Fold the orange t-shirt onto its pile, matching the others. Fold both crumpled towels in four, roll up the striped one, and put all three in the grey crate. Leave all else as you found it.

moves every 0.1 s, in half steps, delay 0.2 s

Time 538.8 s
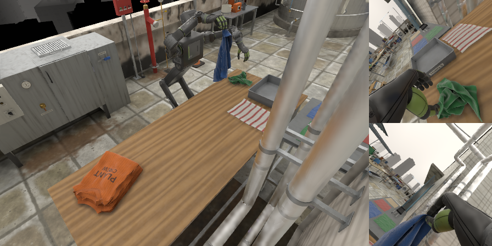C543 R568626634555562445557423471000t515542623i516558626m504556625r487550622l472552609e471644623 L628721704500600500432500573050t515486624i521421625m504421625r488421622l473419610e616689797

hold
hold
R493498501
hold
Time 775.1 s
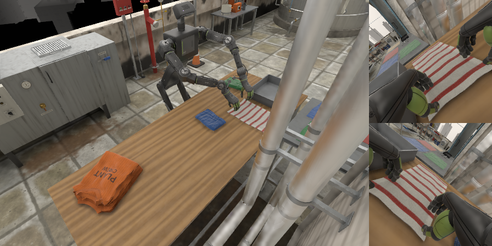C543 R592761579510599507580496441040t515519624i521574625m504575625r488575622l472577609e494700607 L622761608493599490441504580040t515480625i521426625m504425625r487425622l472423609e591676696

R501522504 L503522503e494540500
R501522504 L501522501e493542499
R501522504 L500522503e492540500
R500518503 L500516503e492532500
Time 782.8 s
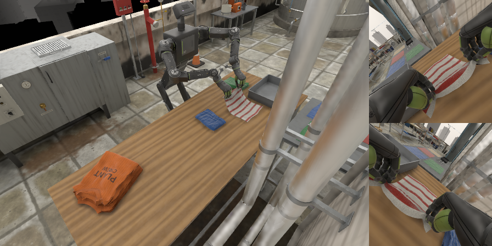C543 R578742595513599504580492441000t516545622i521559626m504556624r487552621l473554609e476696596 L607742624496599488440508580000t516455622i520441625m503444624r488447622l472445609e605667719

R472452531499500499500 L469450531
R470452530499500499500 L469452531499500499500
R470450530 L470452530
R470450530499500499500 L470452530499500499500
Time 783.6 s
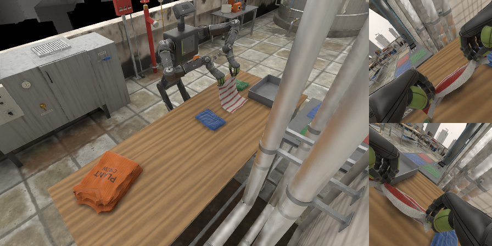C543 R565721608515599502580489441000t516545622i521559626m504556624r487552621l473554609e468690592 L594721637498599485441511580000t516455622i520441625m503444624r488447622l472445609e606655733

R470452530 L469452531499500499500e494470523
R470452533500500500500 L469452531
R470450533499500499500t502523488m501494497 L469454531500500497500
R469452531 L469454531
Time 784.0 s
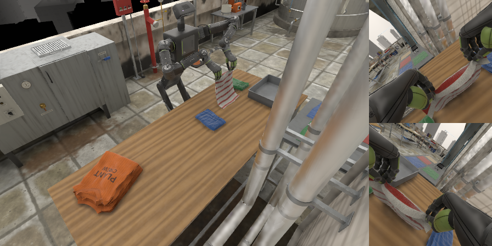C543 R558709615516599501580487441000t516545622i521559626m504556624r487552621l473554609e466684591 L587709644499599483441513580000t516455622i520441625m503444624r488447622l472445609e605648740

R467454533499498499500 L467454533499500499500
R467456533 L467456533
R466456534 L466458534e490474521
R465458535500500500500 L465460535e490472521
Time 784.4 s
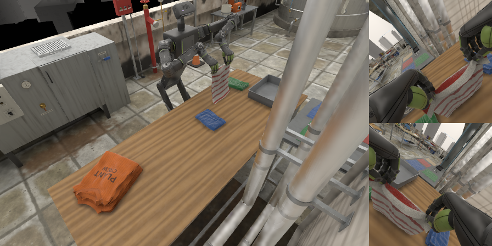C543 R551700622518598499580485442000t516545622i521559626m504556624r487552621l473554609e465679590 L580700651501598482441515579000t516455622i520441625m503444624r488447622l472445609e604643744

R465462535 L465462535e490476521
R470470530 L472470528e492482517
R480478523 L479478521
R490486513 L489488511
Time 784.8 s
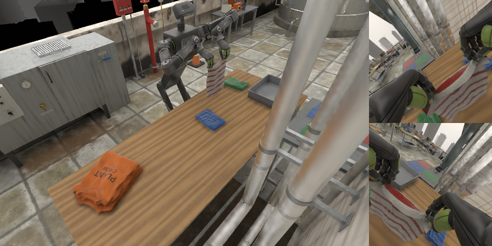C543 R544692629518598499580485442000t516545622i521559626m504556624r487552621l473554609e466674590 L573692658501598482441515579000t516455622i520441625m503444624r488447622l472445609e602638749

hold
hold
hold
hold
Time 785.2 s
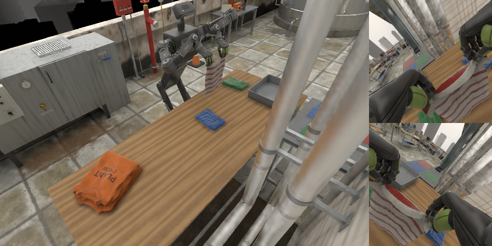C543 R543691630518598499580485442000t516545622i521559626m504556624r487552621l473554609e467673590 L572691659501598482441515579000t516455622i520441625m503444624r488447622l472445609e601637750

hold
L499498501
hold
hold
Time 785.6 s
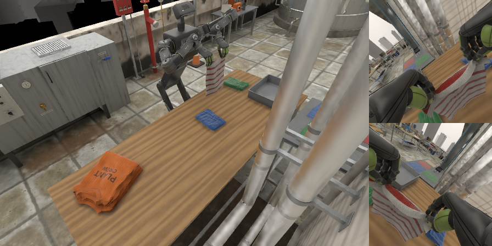C543 R543691630518598499580485442000t516545622i521559626m504556624r487552621l473554609e467673590 L572691659501598483441514580000t516455622i520441625m503444624r488447622l472445609e601637750

hold
hold
hold
hold
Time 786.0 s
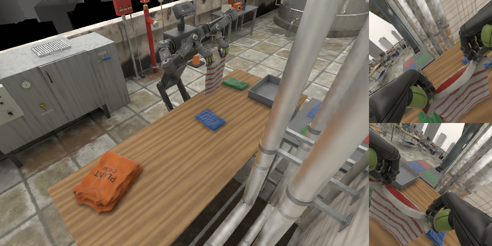C543 R543691630518598499580485442000t516545622i521559626m504556624r487552621l473554609e467673590 L572691659501598483441514580000t516455622i520441625m503444624r488447622l472445609e601637750

hold
hold
hold
hold
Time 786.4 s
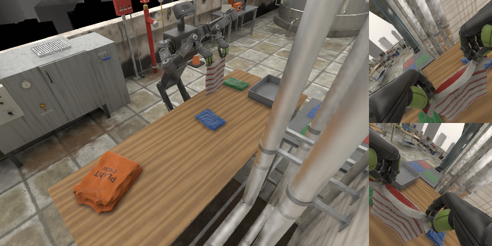C543 R543691630518598499580485442000t516545622i521559626m504556624r487552621l473554609e467673590 L572691659501598483441514580000t516455622i520441625m503444624r488447622l472445609e601637750

hold
hold
hold
hold
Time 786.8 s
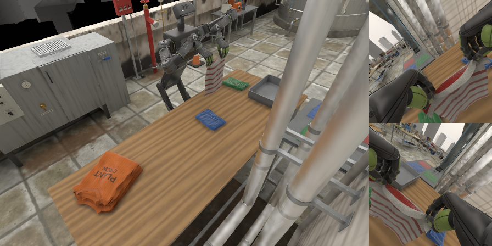C543 R543691630518598499580485442000t516545622i521559626m504556624r487552621l473554609e467673590 L572691659501598483441514580000t516455622i520441625m503444624r488447622l472445609e601637750

hold
hold
hold
hold
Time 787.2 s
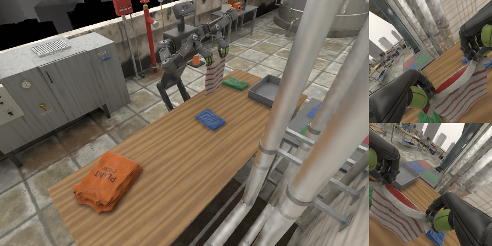C543 R543691630518598499580485442000t516545622i521559626m504556624r487552621l473554609e467673590 L572691659501598483441514580000t516455622i520441625m503444624r488447622l472445609e601637750

hold
hold
R489508506 L490508504
R482520510 L482520510
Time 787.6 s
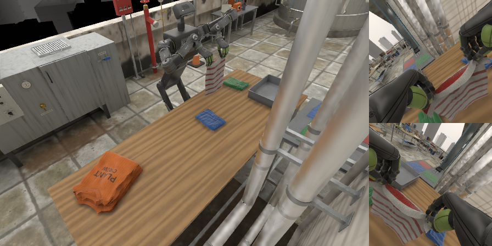C543 R543691630518598499580485442000t516545622i521559626m504556624r487552621l473554609e467673590 L572691659501598483441514580000t516455622i520441625m503444624r488447622l472445609e601637750

R480532508 L482532510
R487538504e486518500 L486538506499500499500
R501542493499500499500e482520499 L501542493
R516542482 L517540483499500499500
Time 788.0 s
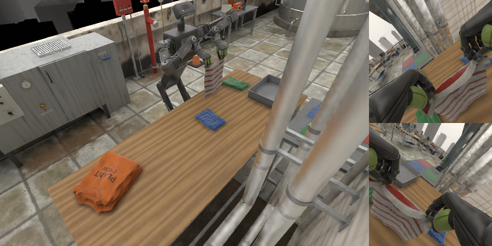C543 R540696631518598499580485442000t516545622i521559626m504556624r487552621l473554609e465675590 L569696660501598482441515579000t516455622i520441625m503444624r488447622l472445609e602638748

R524540473497500500500 L525540475499500499500
R530538470 L528538472
R528538472497500497500 L528536472497500497500
R524536473 L525534475e507520484
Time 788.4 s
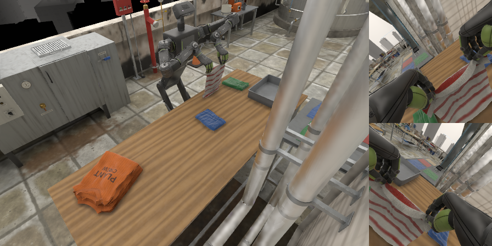C543 R545706626518598498580484442000t516545622i521559626m504556624r487552621l473554609e462682590 L574707655502598482441516579000t516455622i520441625m503444624r488447622l472445609e605645743

R523534475497500497500 L524534476497500497500e506520483
R524534473497500497500 L525532475497500497500e506524483
R527536473497500497500 L527534473497500497500e506526483
R527534473497500497500 L528534472497500497500e504526482
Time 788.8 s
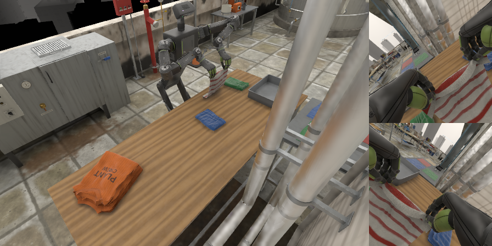C543 R551715620520598497580482442000t516545622i521559626m504556624r487552621l473554609e461687591 L580715649504598480442518579000t516455622i520441625m503444624r488447622l472445609e606650739

R527534473497500497500 L527532473497500497500e504524482
R527532473497500497500 L527532473497500497500e503524480
R525532472497500497500 L528532472496500499500e503524483
R525532472497500497500 L528532472496500499500
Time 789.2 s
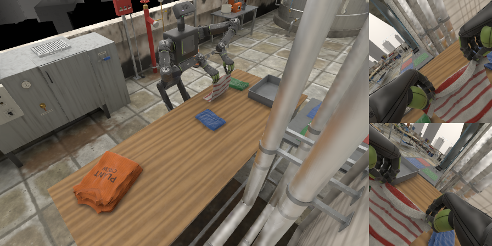C543 R557721614521598495579480443000t516545622i521559626m504556624r487552621l473554609e461690591 L586722643505598479442520579000t516455622i520441625m503444624r488447622l472445609e607654736

R528530472497500497500 L527530473497500497500
R528532472497500497500 L527530473497500497500
R528530472 L528530472497500497500
R525530472497500497500 L528530472497500497500
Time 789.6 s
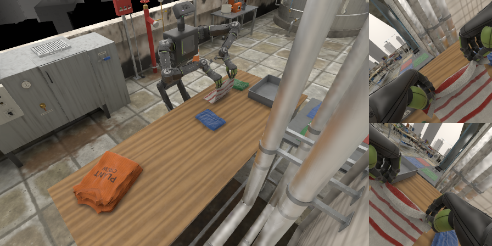C543 R564730607523597493579477443000t516545622i521559626m504556624r487552621l473554609e463694593 L594730636507597477443523579000t516455622i520441625m503444624r488447622l472445609e607661731

R527530470496500496500 L528530472497500497500
R528530472496500496500e516512507 L528528472496500496500e496522476
R528530472496500496500e517510506 L528528472e497520475
R528528472497502494500r500499500e518512507 L530528470494500497500e496524476
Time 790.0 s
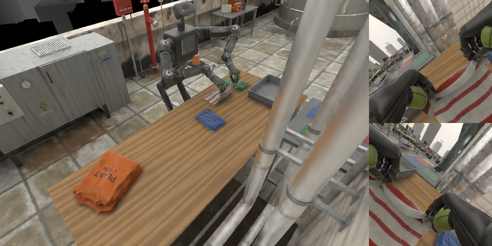C543 R571737600525596491579475444000t516545622i521559626m504556624r487552621l473554609e466697594 L600737629509596475443525578000t516455622i520441625m503444624r488447622l472445609e607666726

R527528470497502494500 L530528470
R528526469496500496500 L530526470496500496500
R530526470 L530526470496498496500
R530528470496500496500 L530526470496500496500
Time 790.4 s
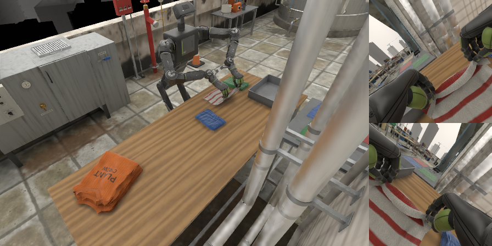C543 R578744593528595489578471444000t516545622i521559626m504556624r487552621l473554609e470700596 L607744622511596473444529578000t516455622i520441625m503444624r488447622l472445609e605671721

R528526472496500496500 L530526470496500496500
R527526470496500496500 L528528472496500496500
R528526469496500496500 L528528472496500496500e484530467
R528528472496500496500i499481492 L528528472496500496500e483530469
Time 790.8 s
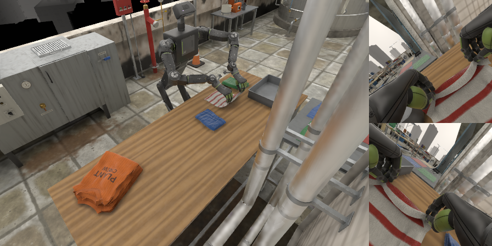C543 R585750586530594487577468445000t516545622i521559626m504556624r487552621l473554609e475703599 L614751615513595470445532577000t516455622i520441625m503443624r488447622l472445609e603678716

R528528472494500494500 L530528470494500494500e482536473
R527528473494500494500m500493497 L528528472493500496500e480540472
R523520477494500494500 L521520476494498497500
R516514484 L513514484496498496500
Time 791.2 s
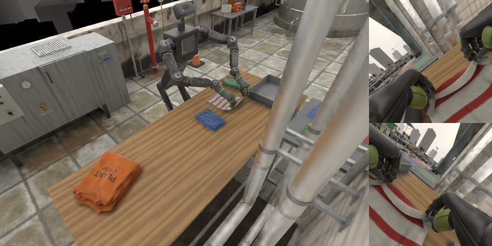C543 R592757579533593484576464446000t517545622i522559626m504557624r487552621l473554609e481706602 L621757608516593467446536576000t516455622i520441625m503443624r488447622l472445609e600685710

Rl500499500 L506506494
hold
hold
R497498500
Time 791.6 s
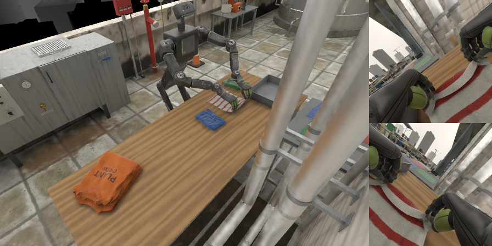C543 R594759577535592483575462447000t517545622i522559626m504556624r487552621l473554609e484707604 L623760606518592466446539575000t516455621i520441625m503443624r488447622l472445609e598689708

hold
hold
hold
R497500503497500497500 L499500501497500497500
R499504504494500494500 L497504503494500494500
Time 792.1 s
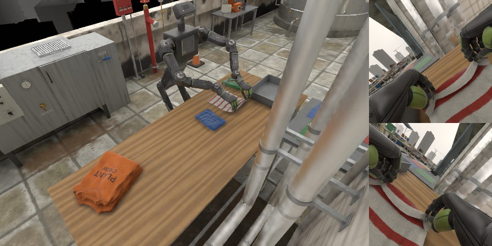C543 R594759577535592483575462446000t517545622i522559626m504556624r487552621l473553609e484707604 L623760606518592465446539575000t516455621i520441625m503443624r488447622l472445609e598689708

R497508503492500492500 L499508504492500492500
R497508503489500489500 L497510503489500489500
R497512506487500487500 L497510503489500489500
R497512506487500487500e496530521 L496510504489500489500
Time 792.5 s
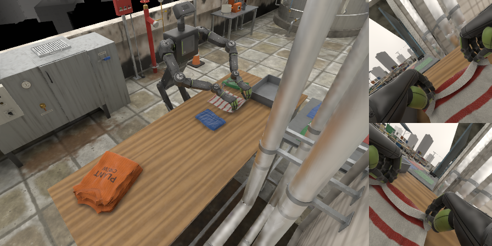C543 R594760577538590479574457448000t517545622i522559626m504556624r487552621l473553609e483710606 L624761606522590462448543573000t516455621i520441625m503443624r488447622l472445609e598692710

R497512506489500489500 L496510504486500489500
R496512504489500489500 L496512504486500489500
R493516507489500489500t502522489 L496514507487500487500i500518493
R492514508487500487500 L492512508487500487500m501507497
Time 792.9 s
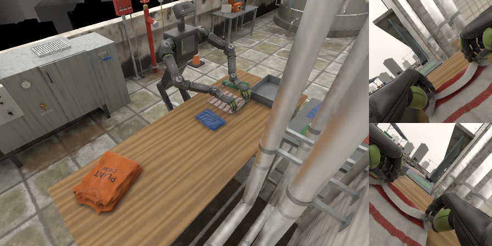C543 R594763577547583470569445453000t517545622i522559626m504556625r487552621l473553609e480719611 L623764606530583453453555568000t516454621i520441625m503443624r488447622l472445609e595703713

R490512513487500487500 L489510508489500489500
R489512514489500489500t502522489 L487510510489500489500
R487508513492500492500 L489506511492500492500
R489506511 L487506513496500496500
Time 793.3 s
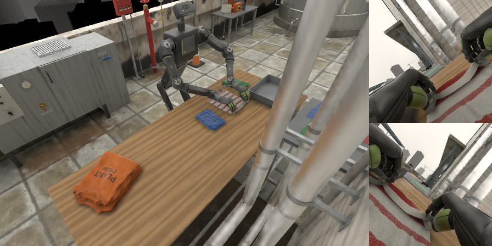C543 R593766579554576463563435458000t517546622i522559626m504556625r487552621l473553609e477727618 L622767607537576447458565563000t518455622i523441626m504444624r488447622l472445609e592710715

R489504511497500497500i497480492 L487504513497500497500
R487504513 L487504513
R489500511499500499500 L490502510499500499500
R492498508m501493497 L492500508
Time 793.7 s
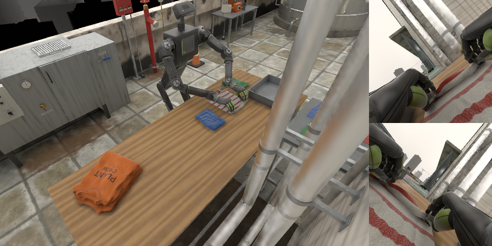C543 R590768581556573461561431460000t516546622i520560626m504556625r487552621l473553609e475730620 L620768610540573444460569561000t518455622i523441626m504444624r488447622l472445609e592712718

R494500506499500499500i501479492 L494498506499500499500
hold
hold
Rt502522489r500499500l500499500
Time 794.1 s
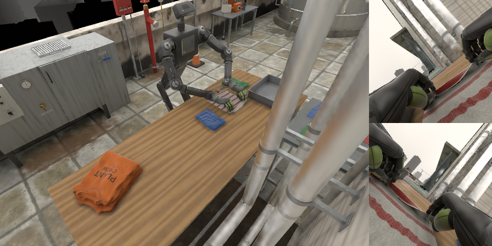C543 R589769582557572460560430461000t516546622i520560626m503556625r487552621l473553609e473731620 L619769611540572443461570560000t518455622i523441626m504444624r488447622l472445609e592712718

hold
Rt502522488m501492496
hold
R497496503 L496498504
R494498506 L494498506501500501500
R490500507501500501500 L493500507
R490500507 L492498508
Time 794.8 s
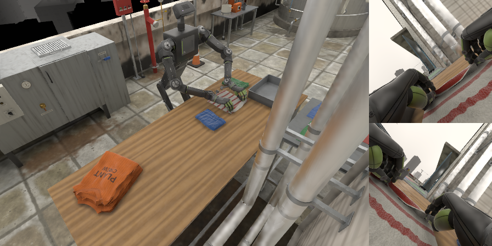C543 R589768582557572460560430461000t517547622i523559626m504556625r487551621l472552609e473731620 L618769611540572443461569560000t518454622i523441626m504444624r488447622l472445609e592713719

R492498508501500501500 L490498510501500501500
R492498508 L492498508
R493500507 L494498506
L497500506
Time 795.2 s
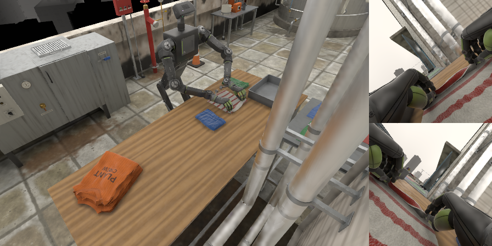C543 R587769584556573461561431460000t517547622i523559626m504556625r487551621l472552609e471732620 L617769613539573444460568561000t518454622i523441626m504444624r488447622l472445609e593713720

R497498503 L497498503
R497498503501500501500
hold
hold
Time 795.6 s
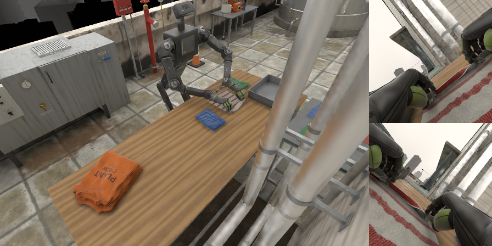C543 R587769584556573461561432460000t517547622i523559626m504556625r487551621l472552609e471732620 L616769613539573444460568561000t518454622i523441626m504444624r488447622l472445609e593713721

hold
hold
hold
R499498499
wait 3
